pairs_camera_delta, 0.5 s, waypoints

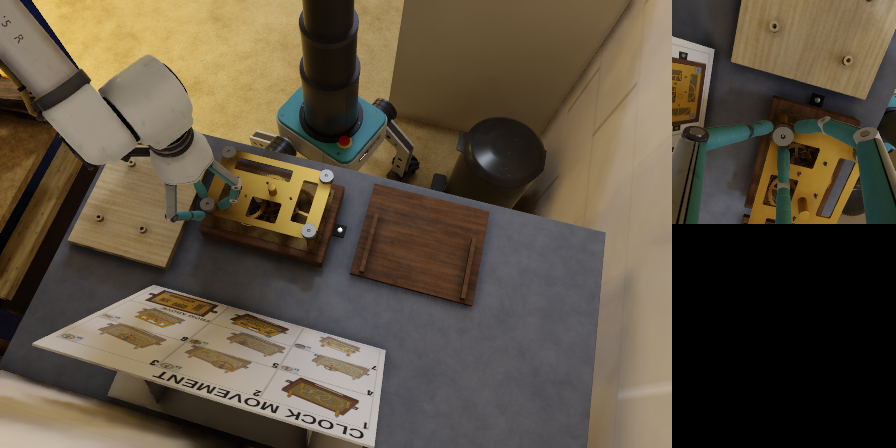R -213 -34 862, 0 38 93, 50 -80 32, 30, tips 0 -22 199, 18 10 199, -19 10 200. Base. Camera 872, 0 -38 -93

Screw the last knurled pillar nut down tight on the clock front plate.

position x=-1 y=+0 z=+0 rotation rx=+0.0 ry=-26.6 rz=-65.0 grip=+1 thumb thumb_x=+0 thumb_y=+0 thumb_z=+0 index index_x=+0 index_y=+0 index_z=+0 middle middle_x=+0 middle_y=+0 middle_z=+0 | base forward=+0 left=+1 turn_left=+0.0
